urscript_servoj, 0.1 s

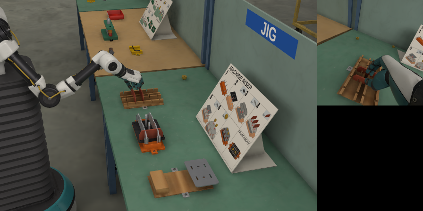R joints 28 15 97 21 -77 21, 595 -276 83, 15 30 -94, 97 -21 9, 13, tips 15 33 124, 24 61 126, 6 61 125, -10 40 66, -22 39 59. Torso joints 354. Base. Camera -19 -1881 960, 37 79 -50, 91 -42 1
servoj([0.4819, 0.2581, 1.6969, 0.3695, -1.3512, 0.3621])
rq_move(221)
set_thumb([0.015, 0.033, 0.124])
set_index([0.024, 0.061, 0.126])
set_middle([0.006, 0.061, 0.125])
set_ring([-0.010, 0.040, 0.066])
set_little([-0.022, 0.039, 0.059])
set_torso([0.354])
set_base([0.000, 0.000, 0.0000])

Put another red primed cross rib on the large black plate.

servoj([0.4557, 0.2498, 1.6711, 0.3672, -1.3022, 0.3456])
rq_move(208)
set_thumb([0.015, 0.030, 0.124])
set_index([0.024, 0.063, 0.126])
set_middle([0.006, 0.063, 0.125])
set_little([-0.021, 0.039, 0.059])
set_base([0.000, 0.000, 0.0001])
